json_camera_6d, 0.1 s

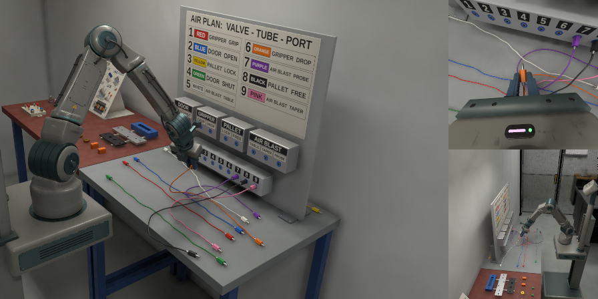R -121 59 1617, 15 63 76, 88 26 -39, 15. Base. Camera 1686, 8 -91 -40
{"arm": {"position": [-0.121, 0.059, 1.617], "rotation": [0.441, -0.734, 0.517, 0.885, 0.257, -0.389], "gripper": 0.015}, "base": [0.000, 0.000, 0.000]}

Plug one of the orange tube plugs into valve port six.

{"arm": {"position": [-0.084, 0.078, 1.606], "rotation": [0.566, -0.690, 0.452, 0.792, 0.302, -0.530], "gripper": 0.000}, "base": [0.000, 0.000, 0.000]}
